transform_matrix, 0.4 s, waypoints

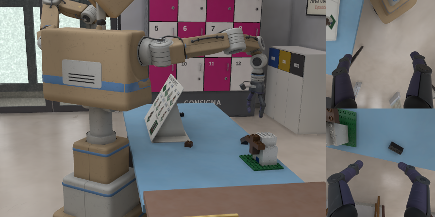R 412 -565 169, 0 0 -100, 69 73 0, 77, tips 0 -47 146, 0 47 146. L 310 240 295, 0 0 -100, -87 50 0, 126, tips 0 75 146, 0 -73 147. Base. Camera -1362 -986 629, 87 43 -24, 45 -89 1
right matrix: -0.726 0.688 -0.002 0.412 0.688 0.726 0.003 -0.565 0.003 0.001 -1.000 0.169; gripper: 0.077; thumb: 0.000 -0.047 0.146; index: 0.000 0.047 0.146
left matrix: -0.502 -0.865 0.002 0.310 -0.865 0.502 0.004 0.240 -0.004 0.000 -1.000 0.295; gripper: 0.126; thumb: 0.000 0.075 0.146; index: 0.000 -0.073 0.147
base: 0.000 0.000 0.000

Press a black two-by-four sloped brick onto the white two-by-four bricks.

right matrix: -0.725 0.688 -0.001 0.412 0.688 0.725 0.002 -0.564 0.002 0.001 -1.000 0.170; gripper: 0.078
left matrix: -0.503 -0.865 0.002 0.310 -0.865 0.503 0.004 0.241 -0.004 0.000 -1.000 0.294
base: 0.043 0.040 0.092
